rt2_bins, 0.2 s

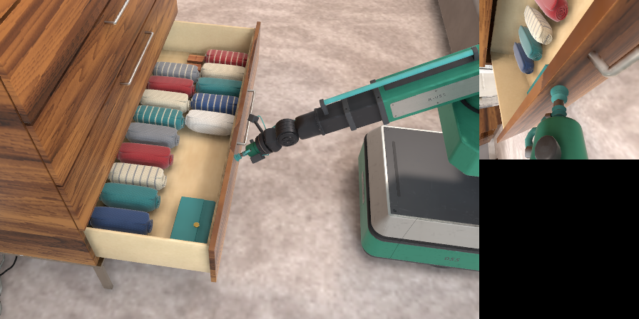R 740 124 145, 79 14 -60, -32 -74 -60, 40. Camera 612 1015 1223, 8 -63 -77, -99 -14 1

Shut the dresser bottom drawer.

0 153 128 128 127 125 126 0
